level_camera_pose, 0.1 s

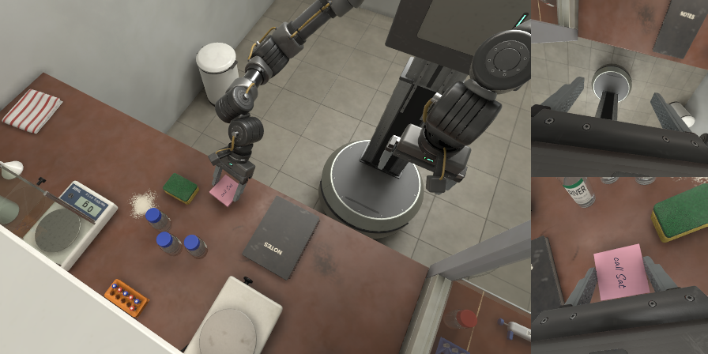R -155 902 396, -36 82 -45, -78 0 63, 75. L 275 612 294, 0 100 0, -87 0 50, 110. Camera 952, -3 90 43, 100 4 0
R461726349464582455422500563075 L569653323500600500413500550110

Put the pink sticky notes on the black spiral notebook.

R464725347465582455422501562067
